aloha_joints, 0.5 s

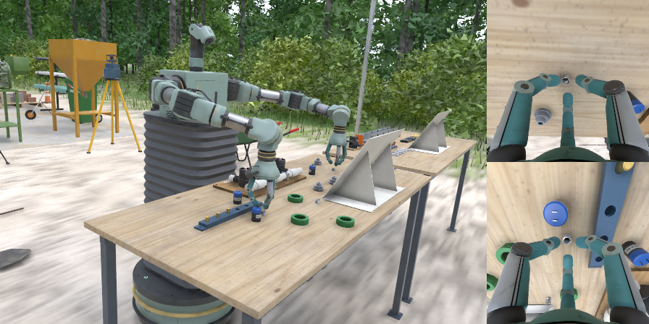R joints 88 31 -105 63 -110 89 37, 618 -259 45, -1 0 -100, -85 53 1, 29, tips 0 -22 146, 20 11 146, -19 11 146. L joints 78 58 -86 70 -124 98 -76, 533 488 49, 0 0 -100, 54 -84 0, 29, tips 0 22 146, 19 -11 146, -20 -11 146. Torso joints 348. Base. Camera 1301 -1280 484, -59 77 -24, 79 62 6
[1.359, 1.020, -1.495, 1.215, -2.161, 1.717, -1.328, 0.20, 0.000, 0.022, 0.146, 0.019, -0.011, 0.146, -0.020, -0.011, 0.146, 1.535, 0.534, -1.827, 1.096, -1.926, 1.561, 0.648, 0.20, 0.000, -0.022, 0.146, 0.020, 0.011, 0.146, -0.019, 0.011, 0.146, 0.348, 0.000, 0.000, 0.000]

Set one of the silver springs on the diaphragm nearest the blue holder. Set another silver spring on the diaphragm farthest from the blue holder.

[1.351, 1.017, -1.493, 1.214, -2.161, 1.708, -1.321, 0.21, 0.000, 0.022, 0.146, 0.019, -0.011, 0.146, -0.020, -0.011, 0.146, 1.534, 0.533, -1.827, 1.093, -1.927, 1.560, 0.648, 0.20, 0.000, -0.023, 0.146, 0.019, 0.011, 0.147, -0.020, 0.011, 0.147, 0.348, 0.000, 0.000, 0.000]
